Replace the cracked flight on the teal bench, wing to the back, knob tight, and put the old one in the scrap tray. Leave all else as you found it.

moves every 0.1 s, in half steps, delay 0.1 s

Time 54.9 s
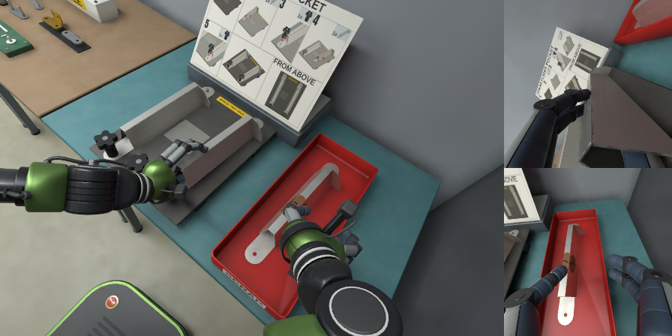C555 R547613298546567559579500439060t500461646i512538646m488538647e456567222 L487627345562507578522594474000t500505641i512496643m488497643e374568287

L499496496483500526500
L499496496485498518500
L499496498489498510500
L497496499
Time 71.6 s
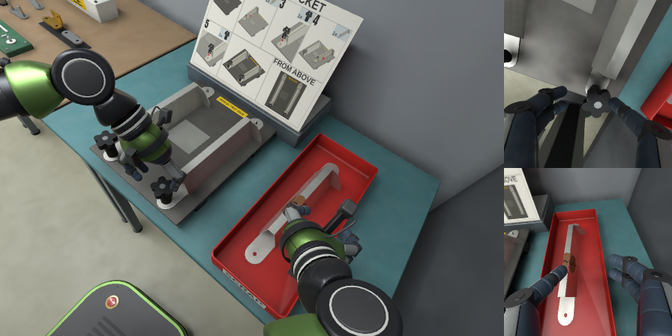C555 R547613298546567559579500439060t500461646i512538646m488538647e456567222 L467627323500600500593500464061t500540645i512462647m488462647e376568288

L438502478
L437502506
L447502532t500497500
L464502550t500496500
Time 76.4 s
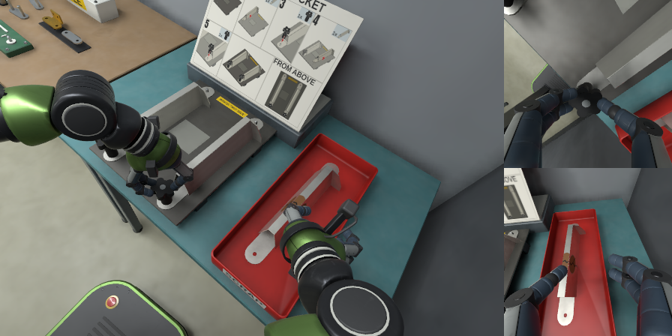C555 R548613298545567559579500439060t500461646i512538646m488538647e456567222 L471630322500600500599500513029t500521642i512478644m488472645e374568287

Lt500475490
Li500514496
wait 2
L492504496500532500500
L492504496500562500500
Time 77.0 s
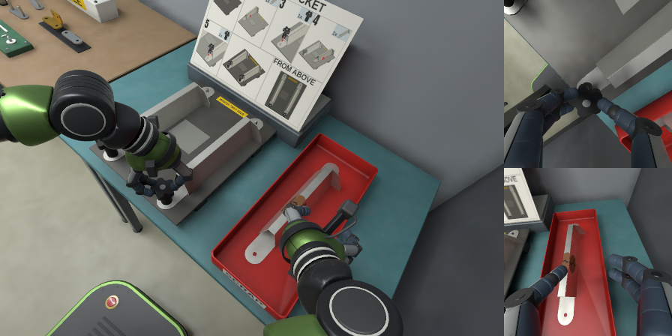C555 R547613298546567559579500439060t500461646i512538646m488538647e456567222 L471630322500600500599500513029t500522642i512479644m488473645e374568287

L493504498500588500500
L493504498500592500500
L493504498498582501500
L493504498498568501500
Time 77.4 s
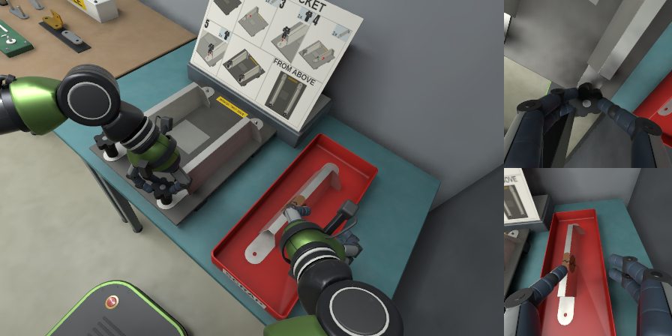C555 R547613298546567559579500439060t500461646i512538646m488538647e456567222 L471630322500600501598500479029t500522643i512479644m488473645e377568288

L493504498498556501500
L493504498500552500500
L493504498500550500500
L494504500500550500500
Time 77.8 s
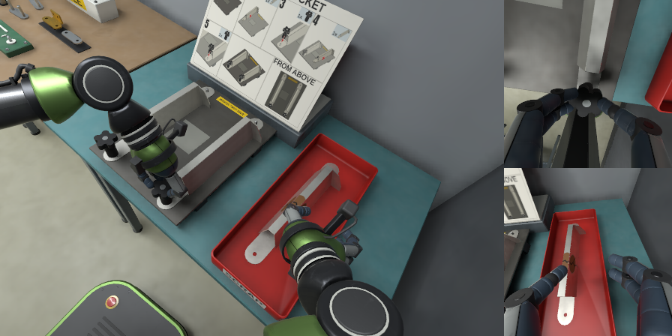C555 R547613298546567559579500439060t500461646i512538646m488538647e456567222 L471630321500600500581500441029t500522643i512479644m488473645e381568290

L494504500498550501500
L494504500498550501500
L494504500500550500500
L494504500500548500500
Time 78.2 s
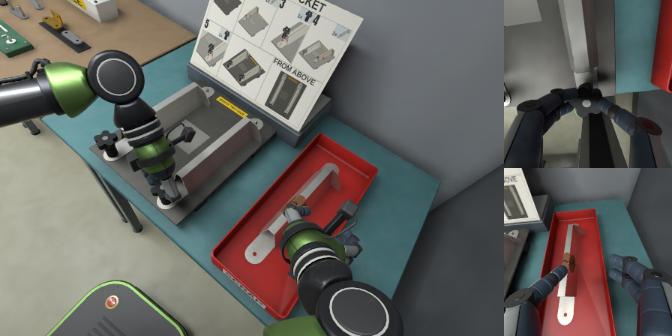C555 R547613298546567559579500439060t500461646i512538646m488538647e456567222 L471630321500600500562500421029t500522643i512479644m488473645e385567293

L494504500500540500500
L494504500498532501500
L494504500498526501500
L494504500500522500500
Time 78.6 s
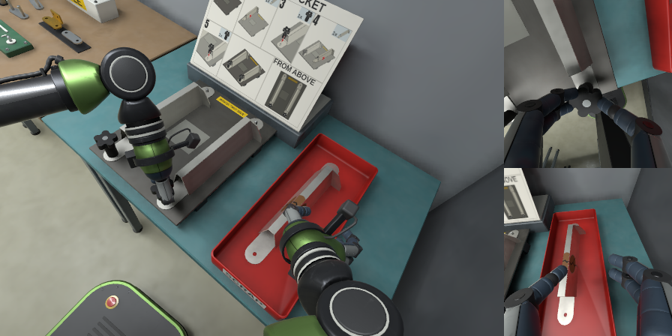C555 R547613298546567559579500439060t500461646i512538646m488538647e456567222 L471630321500600500545501411029t500522643i512479644m488473645e389567295

L497500499500500500500
hold
hold
L496500501
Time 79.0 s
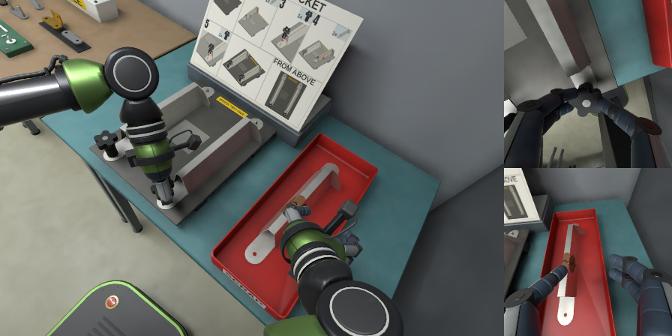C555 R547613298546567559579500439060t500461646i512538646m488538647e456567222 L471630321499600500541501409028t500521643i512479644m488473646e389567295

hold
Rt500498500i500502500m500502500 Lt500477491i500513496m500523493
R497496499t500490500i500510500m500510500 L496498501t500490497i500506499m500511498
R497494499 Lt500501500i500499500m500499500
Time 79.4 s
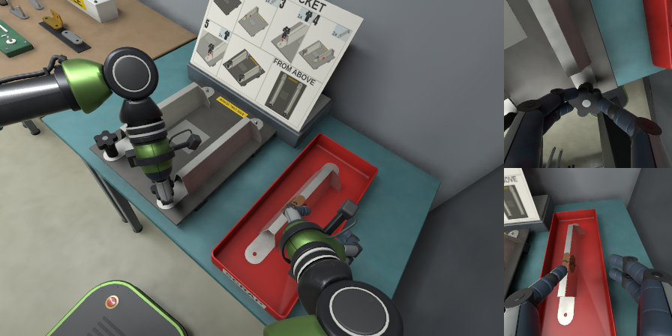C555 R547613298546567559579500439062t500460646i512539646m488539647e456567222 L471630321499600500541501409029t500521643i512479645m488473646e389567295

R497488499 L498496501t500501500i500498500m500498500
R497482499 L497496499t500502500i500497500m500497500
R497476499 L497492499t500503500i500496500m500496500
R497474499 L497488499t500511501i500487501m500490500
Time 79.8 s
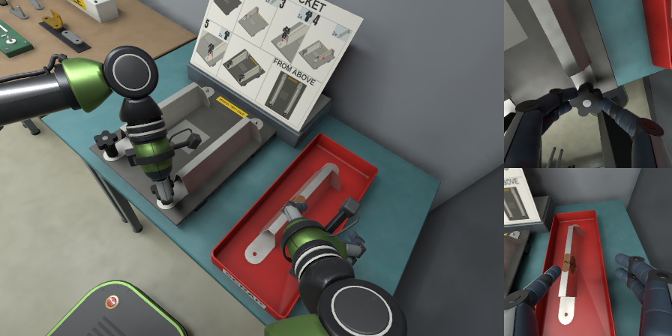C555 R547611298546567559579500439079t500451646i512547646m488547647e456567222 L471629321499600500541500409034t500525643i512477645m488470646e389567295

R497472499 L496480499t500524501i500475501m500481500
R497470499 L496468499t500522502i500477501m500484501
R497470499 L487450511506492492500t500514501i500486500m500491500
R498470501 L475430525515482482500
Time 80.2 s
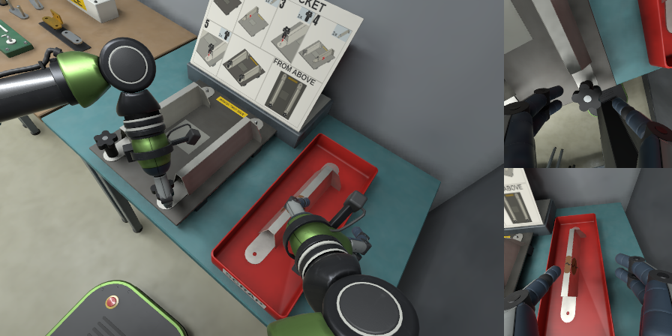C555 R547606298546567559579500439079t500451646i512547646m488548647e456567222 L471625321500600500541500409076t500547645i512454646m488453647e389567295

R498472501 L454424551529466467500t500501500i500499500
R496472499 L434422574541452453500
R496478499 L419430592550442441500
R496482499 L413432600553438436500
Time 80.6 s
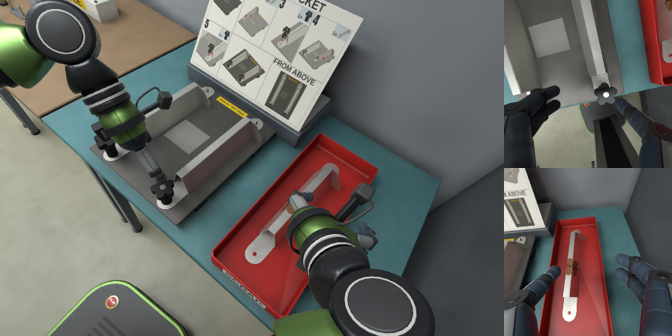C555 R547602298545567559579500439079t500451646i512547646m488548647e456567222 L464613331518597518559505419080t500549645i512452646m488452646e376568288

R497490499 L424442588549446444500
L441456570539458458500
L466474543527472474500
L482488523
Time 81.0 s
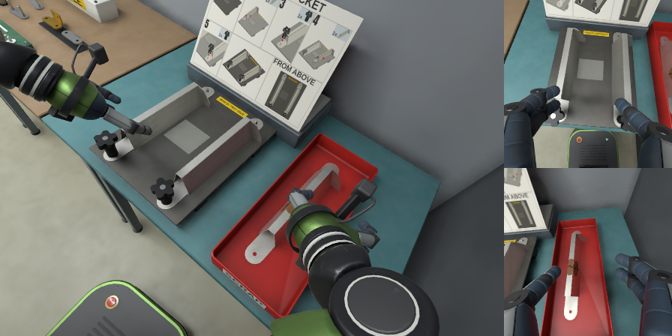C555 R547600298546567559579500439079t500451646i512547646m488548647e456567222 L452604346535580549581501441080t500549645i512452646m488452646e357565271

L494496506
hold
L497500499
hold
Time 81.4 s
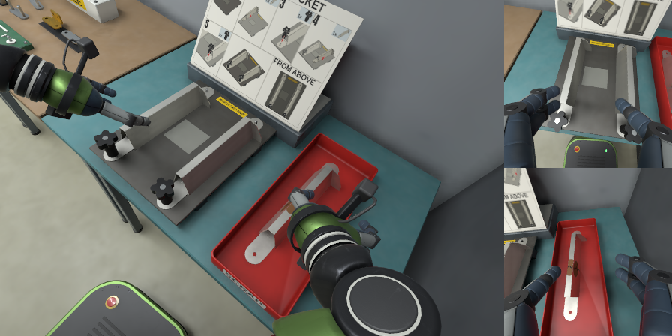C555 R547600298546567559579500439079t500451646i512547646m488548647e456567222 L451603348535576554583500445080t500549645i512452646m488452646e355564268

hold
hold
L499500498
hold
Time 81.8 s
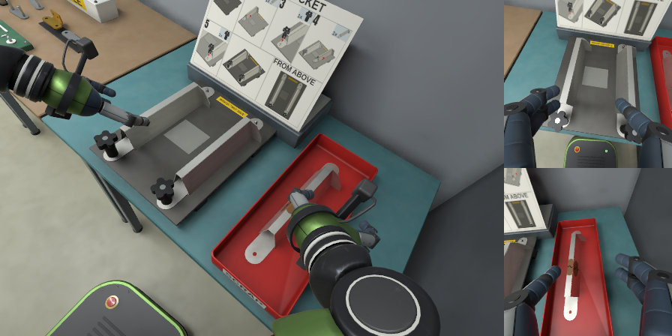C555 R547600298546567559579500439079t500451646i512547646m488548647e456567222 L451603348535576554583500445080t500549645i512452646m488452646e355564268

hold
L499500498
hold
hold
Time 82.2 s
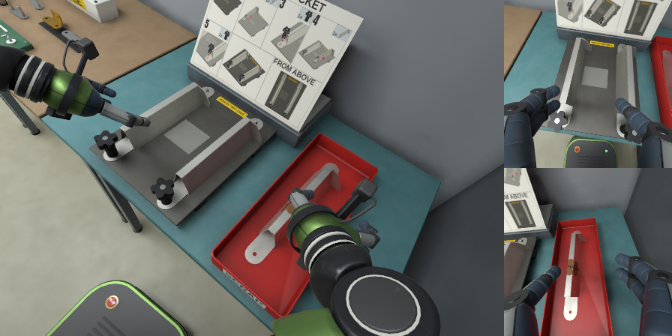C555 R547600298546567559579500439079t500451646i512547646m488548647e456567222 L451603348535576554583500445080t500549645i512452646m488452646e355564268

done
